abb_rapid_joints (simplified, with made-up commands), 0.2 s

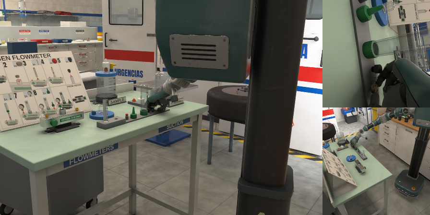R joints -14 63 6 60 97 -24 -77, 423 -697 7, 18 -49 -85, 96 29 4, 5, tips 17 32 106, 18 60 108, 6 44 71, -10 40 63, -21 39 57. Torso joints 767. Base. Camera -106 652 395, 34 -91 -25, -94 -35 2
MoveAbsJ [-13.5,63.4,5.8,60.3,96.6,-24.0,-76.9], v10, fine, tool0;
g_MoveTo 5.0;
Set_thumb [17.5,31.8,105.9];
Set_index [18.3,60.0,107.6];
Set_middle [6.2,43.7,71.2];
Set_ring [-9.9,40.4,63.4];
Set_little [-21.2,39.4,57.1];
Set_torso [766.7];
Set_base [0.0,0.0,0.0];

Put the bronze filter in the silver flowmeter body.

MoveAbsJ [-27.6,67.7,14.2,68.3,96.8,-21.8,-69.9], v300, fine, tool0;
g_MoveTo 2.2;
Set_thumb [17.7,33.3,105.0];
Set_index [19.1,56.8,106.6];
Set_middle [6.2,43.7,68.1];
Set_ring [-9.9,40.4,61.4];
Set_little [-21.2,39.4,55.5];
